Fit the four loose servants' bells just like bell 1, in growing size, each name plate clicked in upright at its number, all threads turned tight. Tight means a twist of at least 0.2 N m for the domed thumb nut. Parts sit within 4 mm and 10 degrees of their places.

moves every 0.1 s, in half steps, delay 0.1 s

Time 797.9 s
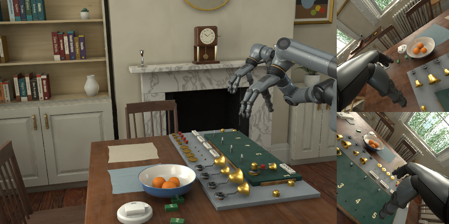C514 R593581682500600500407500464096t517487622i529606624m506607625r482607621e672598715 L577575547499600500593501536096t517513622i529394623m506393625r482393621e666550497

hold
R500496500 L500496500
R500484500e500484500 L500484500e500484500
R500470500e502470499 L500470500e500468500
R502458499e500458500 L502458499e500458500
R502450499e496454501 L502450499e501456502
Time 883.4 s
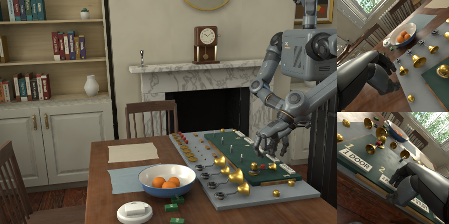C514 R623649626498600498402497481028t516524623i526569624m506568624r487540566e624586716 L589618549501600498598499519029t516476623i526430624m506430624r487460566e688521556

R502508501
R498500501 L499502496
R487494497m500502501
R476494496
R470496495m500499499e485490498 L499498502
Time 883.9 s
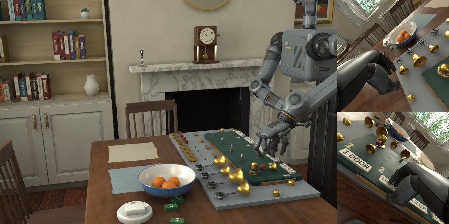C514 R622648625500600500402500480030t516524623i526570626m506571626r487540566e623586717 L589619548501600498598499520029t516476623i526430624m506430624r487460566e688521556

R476502496i500500499
R489508497
R498512499
R502514499
R502510501
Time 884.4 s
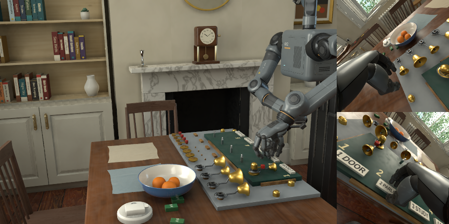C514 R618650625500600501402500480030t516524623i526570625m506570625r487540566e622585716 L589619548501600498598499520029t516476623i526430624m506430624r487460566e688521556

R501506502 L500500500
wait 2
Rt501502500i500497500m500497500
Rt501504500i500495500m500495500
Rm500495500
Rt500504500i500495500m500495500
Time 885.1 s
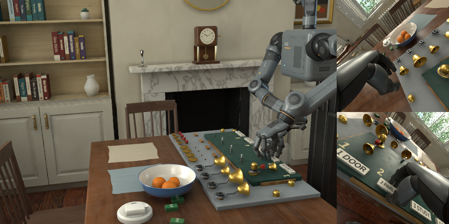C514 R618651625500600501402500480026t517526623i525569625m506568625r487540566e622585716 L589619548501600498598499520029t516476623i526430624m506430624r487460566e688521556

Rt500503500i499495500m500501500
Rt500499500i500499500m500499500
Rt500503499i500498499m500497499
Rt501507498i500496498m500495498r500500497
Rt501509498i500494499m500494498
Ri500495499r500500497
Ri500495499r500500497
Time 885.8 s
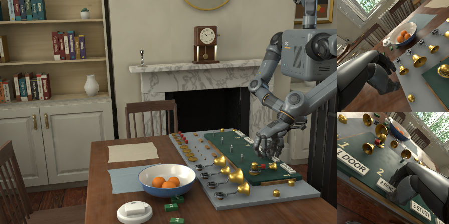C514 R618651625500600501402500480020t517529623i525565624m506565624r487540564e622585716 L589619548501600498598499520029t516476623i526430624m506430624r487460566e688521556

R502500499t500508498r500500497
R502498499r500500497
Rr500500497
R500496500
hold
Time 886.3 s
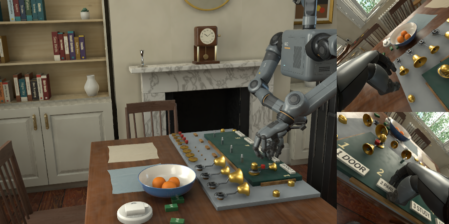C514 R618651625500600501402500480019t517529623i525565625m506565625r487540560e622585716 L589619548501600498598499520029t516476623i526430624m506430624r487460566e688521556

Rt501508498r500501498
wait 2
Rt501504499i500497499m500497499
Rt499500500i500501500m500500501r500499501
Rt500499500m500501500
Rt500498500i500502500m500502500
Rt500498500i500502500m500502499
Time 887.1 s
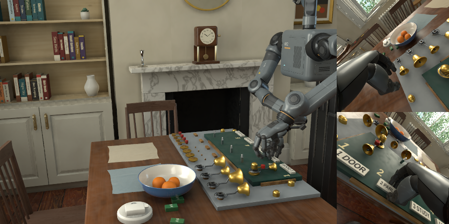C514 R618650625500600501402500480022t516528623i525566625m506566626r487540558e622585716 L589619548501600498598499520029t516476623i526430624m506430624r487460566e688521556

Rt500497500i500503500m500503500
Ri500503500m500503500r500500503
R501500502t500498500m500502500r500500505
Rr500500506
Rr500500505
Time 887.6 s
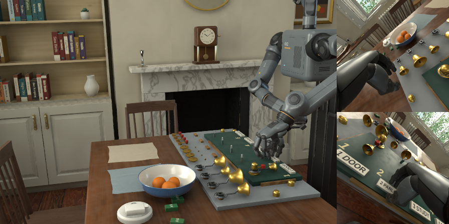C514 R618650625500600501402500480029t516525623i526570625m506570625r487540562e622585716 L589619548501600498598499520029t516476623i526430624m506430624r487460566e688521556

R500494500r500500504
R500482500
R491472504t500499501
R472470511
R448474522e466486528
